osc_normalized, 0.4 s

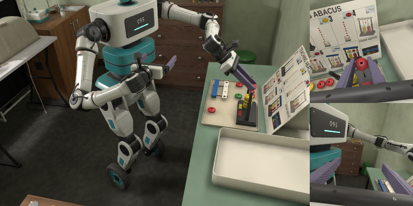R 345 -99 1110, -34 94 -7, 94 35 3, 128. L 702 104 992, 71 23 -67, 31 -95 0, 37. Base. Camera 1070 -919 1645, -56 59 -58, 75 65 -6

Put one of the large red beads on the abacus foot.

[0.000, 0.000, 0.000, 0.000, 0.000, 0.000, -1.00, 0.000, 0.001, -0.318, 0.000, 0.000, 0.000, 0.58, 0.000, 0.000, 0.000]
